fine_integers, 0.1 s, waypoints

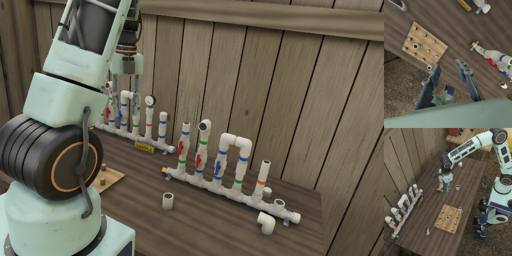R 454 215 284, 0 -2 -100, 79 -62 1, 48. Base. Camera -177 -302 564, 85 36 -37, 43 -89 12
45440,21529,28439,28102,13656,-105,4766,0,0,0

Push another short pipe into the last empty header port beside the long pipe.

41195,30027,25230,29771,9534,-153,4766,-22,21,1
